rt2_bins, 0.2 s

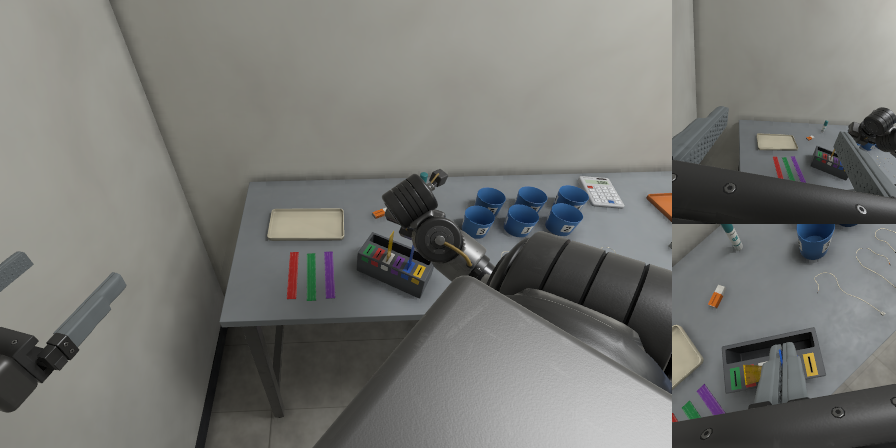R 353 -606 211, 13 -57 -81, -98 -22 0, 1. L 473 -33 478, 48 -88 -7, -88 -48 0, 110. Camera 106 -60 780, 48 -53 -70, -74 -68 0

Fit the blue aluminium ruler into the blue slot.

0 128 128 118 128 128 128 254 128 128 128 128 128 128 0
